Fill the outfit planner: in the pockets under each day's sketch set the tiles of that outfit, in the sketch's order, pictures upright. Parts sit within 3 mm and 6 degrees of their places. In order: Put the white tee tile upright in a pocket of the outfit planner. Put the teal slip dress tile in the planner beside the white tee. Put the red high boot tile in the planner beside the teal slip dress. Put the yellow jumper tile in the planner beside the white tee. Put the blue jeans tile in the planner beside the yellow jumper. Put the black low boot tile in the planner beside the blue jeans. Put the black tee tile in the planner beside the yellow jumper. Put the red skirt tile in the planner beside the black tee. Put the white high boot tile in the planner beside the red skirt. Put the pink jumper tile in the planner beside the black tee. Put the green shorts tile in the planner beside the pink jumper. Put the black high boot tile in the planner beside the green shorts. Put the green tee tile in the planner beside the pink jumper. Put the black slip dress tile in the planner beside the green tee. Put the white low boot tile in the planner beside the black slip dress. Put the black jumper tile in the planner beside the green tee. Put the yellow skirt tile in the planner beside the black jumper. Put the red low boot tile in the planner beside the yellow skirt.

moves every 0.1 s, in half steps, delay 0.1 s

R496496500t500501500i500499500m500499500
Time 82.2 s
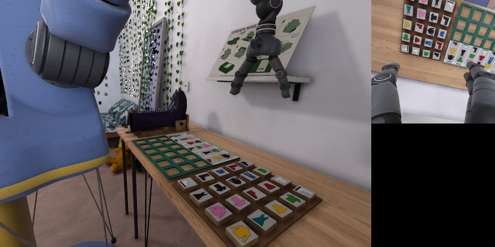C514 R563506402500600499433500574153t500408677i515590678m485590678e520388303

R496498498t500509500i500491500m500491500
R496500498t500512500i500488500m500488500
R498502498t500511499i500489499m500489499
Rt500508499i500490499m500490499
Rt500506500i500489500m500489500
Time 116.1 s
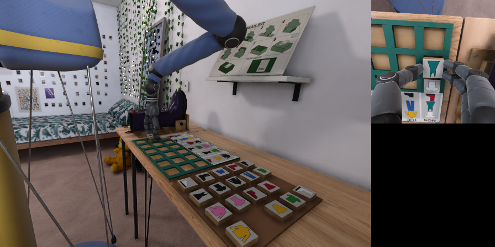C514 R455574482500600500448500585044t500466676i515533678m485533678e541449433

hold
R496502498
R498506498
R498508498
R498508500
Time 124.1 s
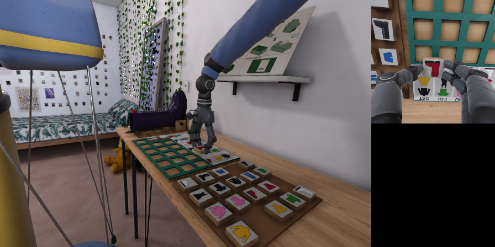C514 R514568426500600500449500586044t500466676i515533678m485533678e572430351

R405498559500498500500e491528607
R405498559e485528611
R405496561e479528611
R403498561e473528613
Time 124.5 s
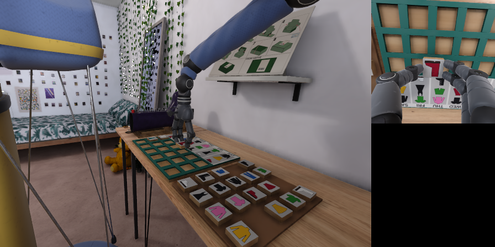C514 R494568439500600500448501586044t500466676i515533678m485533678e568436377

R405498559e469526610
R405498559500498502500e463526606
R405496559e457526604
R405498559e451526604
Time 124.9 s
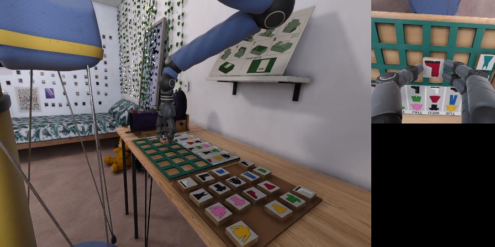C514 R473568452500600499448500585044t500466676i515533678m485533678e560442403

R405498561e445522605
R405498561
R409498556e437514597
R412502552502498500500e433486605
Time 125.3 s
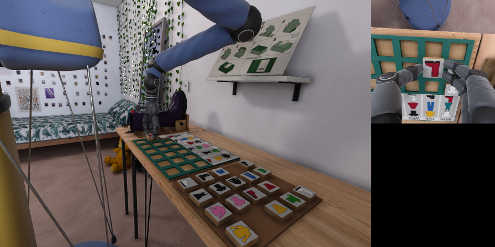C514 R453568465500600499448501585044t500466676i515533678m485533678e546446427

R426508548e442484587
R442518535e455506554
R465522520e473522521
R484522507
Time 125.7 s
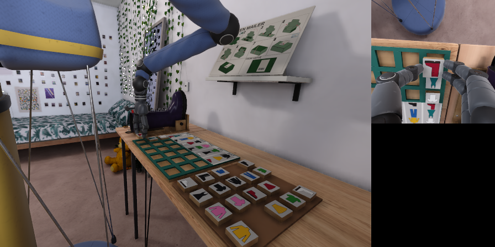C514 R441572473500600500447500585044t500466676i515533678m485533678e535446442

R496516500
hold
hold
R498498502
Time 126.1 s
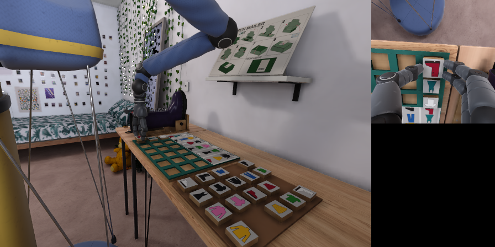C514 R440574473500600500447500585044t500466676i515533678m485533678e535448441

hold
hold
hold
R500498500
hold
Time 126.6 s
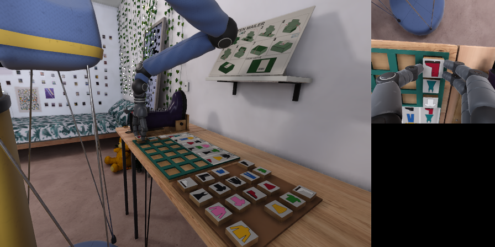C514 R440574473500600500447500585044t500466676i515533678m485533678e535448441

hold
hold
R498502498
R498506498498500498500
R498508498
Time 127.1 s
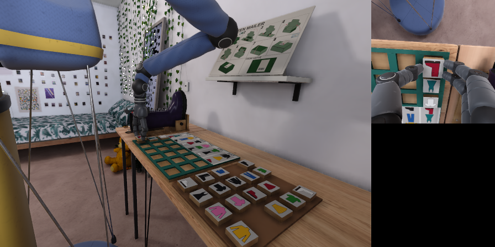C514 R441575473500600500447500585044t500466676i515533678m485533678e535449441

R498508500
R498508500
R498506500
R498504498
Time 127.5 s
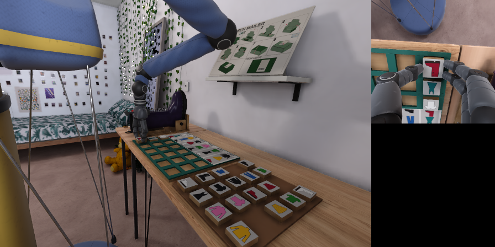C514 R441577473500600499447501585044t500466676i515533678m485533678e534450441

R498504498
hold
hold
hold
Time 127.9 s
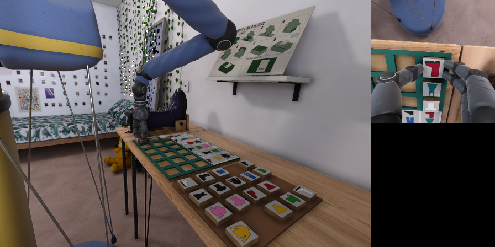C514 R441578473500600499447501585044t500466676i515533678m485533678e534451441

Rt500510497i500491498m500491498
Rt500499500i500499500m500499500
Rt500499500i500501500m500501500
Rt500498500i500503500m500503500
Ri500502500m500502500
hold
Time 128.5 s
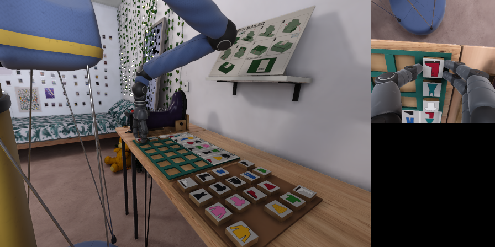C514 R441578473500600499447501585050t500463676i515535678m485535678e535451440

R498492500
R496480500i500501500m500501500
R504466490
R517456471
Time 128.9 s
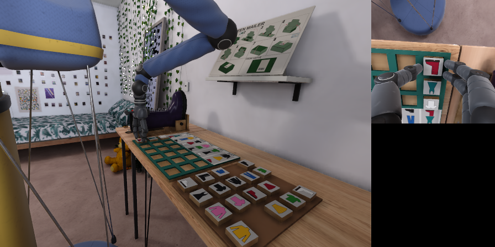C514 R441574472500600499447501585050t500463676i515536678m485536678e536448440

R532460448t500499500e544470460
R545476426500502500500e555474439
R552490413e560484423
R554494411e560490413
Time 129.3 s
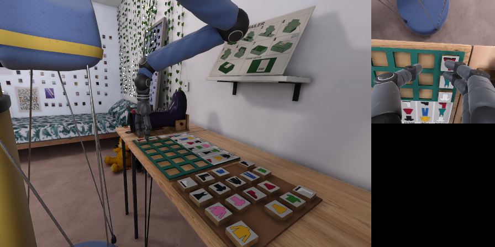C514 R451568457500600500448500585051t500462676i515536678m485536678e546443428

R554498411e558494407
R554498411e557492399
R554500409498502500500e555490391
R554498409e551490383
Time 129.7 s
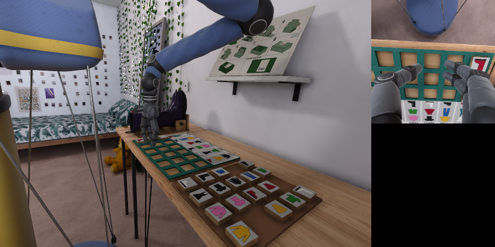C514 R463568438500600500448500585051t500462676i515536678m485536678e558441407

R554498409e548488376
R554500411e542488370
R554500409e538484362
R554498411500502500500e529482350
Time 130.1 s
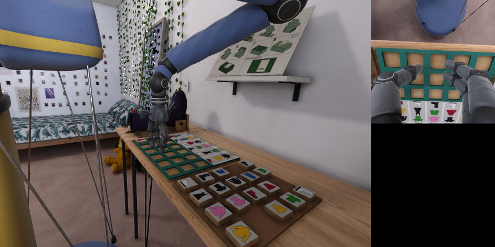C514 R475568417500600500448500586051t500462676i515536678m485536678e567439379

R554496411e523476343
R552498413
R550498416
R550498418500502498500
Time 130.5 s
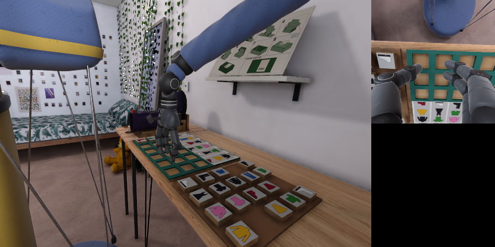C514 R487568398499600500449500586051t500462676i515536678m485536678e571434346

R550498418e485468345
R548498418
R550498420
R550498418
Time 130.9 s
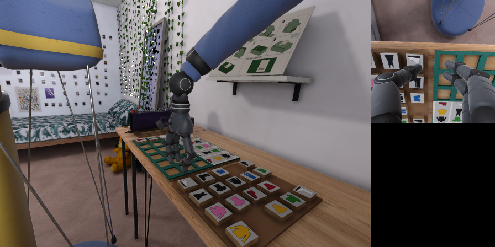C514 R498568380500600500450500586051t500462676i515536678m485536678e566428312

R552498415498502500500e449462348
R552498413
R552498413
R552496413
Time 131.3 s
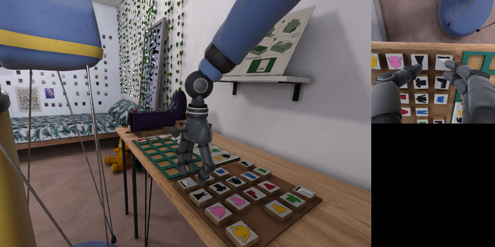C514 R510568361499600499450500587051t500462676i515536678m485536678e552420281

R554498413500502498500
R552498413
R550498414
R550498418
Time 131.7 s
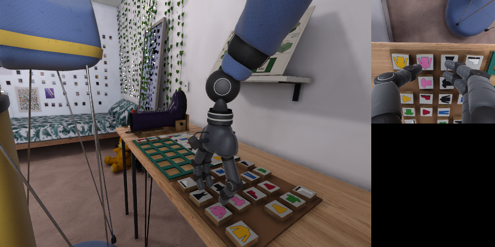C514 R522568342499600500451500587051t500462676i515536678m485536678e534415256

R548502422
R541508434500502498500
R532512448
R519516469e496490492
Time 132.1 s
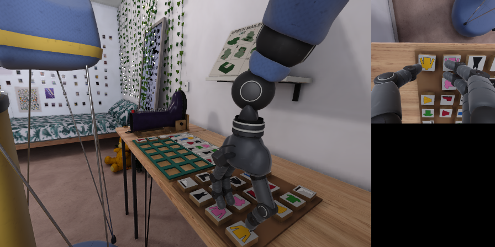C514 R531570327500600500452500587051t500462676i515536678m485536678e522412245

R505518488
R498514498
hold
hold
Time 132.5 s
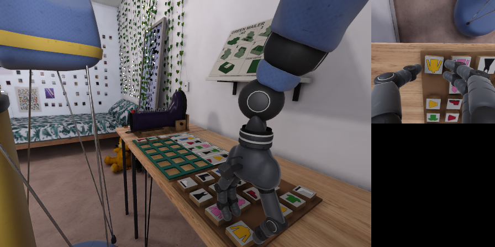C514 R532573325500600500452500588051t500462676i515536678m485536678e524412246

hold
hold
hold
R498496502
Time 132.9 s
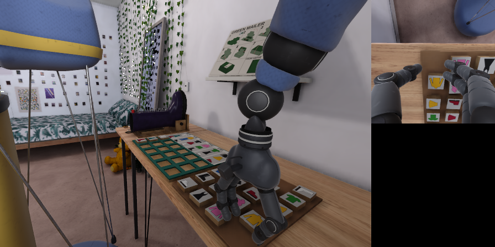C514 R532573325500600500452500588051t500462676i515536678m485536678e524412246

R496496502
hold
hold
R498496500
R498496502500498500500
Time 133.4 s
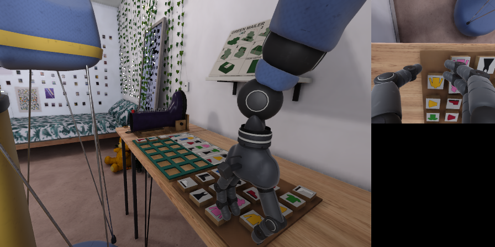C514 R532573325500600500452500588051t500462676i515536678m485536678e524412246

R500494504500486500500
R502494504500472500500
R504494506500466500500
R506496508500462500500
